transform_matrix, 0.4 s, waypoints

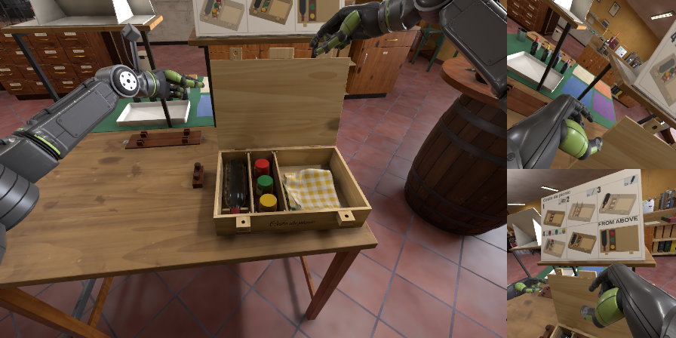R 667 -217 409, 11 76 -64, 99 -4 13, 17, tips 15 25 124, 15 69 125, 6 43 74, -10 40 66, -22 39 59. L 764 87 297, 28 -91 -32, -92 -35 17, 18, tips 15 -24 124, 15 -70 125, 6 -43 74, -10 -40 66, -21 -39 60. Base. Head -6 42. Camera 108 -9 544, 74 -8 -67, -10 -99 0
right matrix: -0.073 0.991 0.110 0.667 0.652 -0.036 0.758 -0.217 0.755 0.127 -0.643 0.409; gripper: 0.017; thumb: 0.015 0.025 0.124; index: 0.015 0.069 0.125; middle: 0.006 0.043 0.074; ring: -0.010 0.040 0.066; little: -0.022 0.039 0.059
left matrix: 0.262 -0.923 0.281 0.764 -0.247 -0.346 -0.905 0.087 0.933 0.167 -0.319 0.297; gripper: 0.018; thumb: 0.015 -0.024 0.124; index: 0.015 -0.070 0.125; middle: 0.006 -0.043 0.074; ring: -0.010 -0.040 0.066; little: -0.021 -0.039 0.060
base: 0.000 0.000 0.000
head: -0.103 0.734

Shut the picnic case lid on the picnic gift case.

right matrix: -0.073 0.991 0.110 0.667 0.651 -0.036 0.758 -0.217 0.755 0.127 -0.643 0.409; thumb: 0.015 0.025 0.125; index: 0.016 0.070 0.125; little: -0.021 0.039 0.059
left matrix: 0.262 -0.923 0.281 0.765 -0.247 -0.345 -0.905 0.071 0.933 0.168 -0.319 0.295; thumb: 0.015 -0.023 0.124; index: 0.016 -0.070 0.125
